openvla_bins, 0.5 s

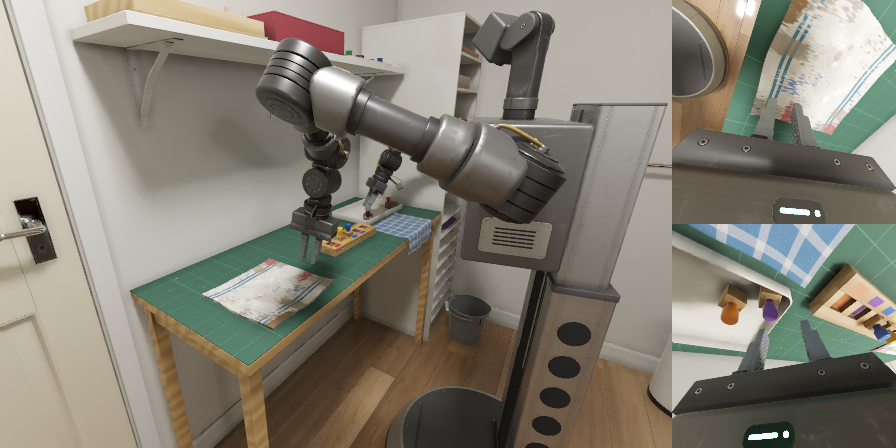R 130 -78 1371, -43 86 26, 9 33 -94, 45. L -71 86 852, -18 89 41, -92 -31 25, 22. Base. Camera 1263, 0 -94 -34

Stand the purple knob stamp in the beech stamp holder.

131 126 135 128 128 128 105 128 128 128 128 128 128 50 128 128 128
